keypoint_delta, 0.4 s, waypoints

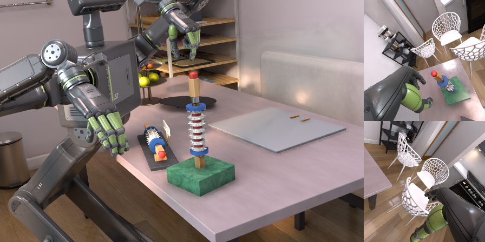R -199 337 951, 0 100 0, 76 1 -65, 96, tips 15 -12 123, 21 106 124, 4 106 125, -13 107 122, -28 104 102. L -10 220 1342, -1 100 0, -76 0 65, 24, tips 15 -19 124, 15 -74 125, 6 -43 74, -10 -40 66, -22 -40 57. Base. Camera 604, -2 30 95, 100 8 0

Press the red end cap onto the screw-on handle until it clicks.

R499500499 L472510576451499502553500500t500531498i500469498m500499500r500500500l500501502
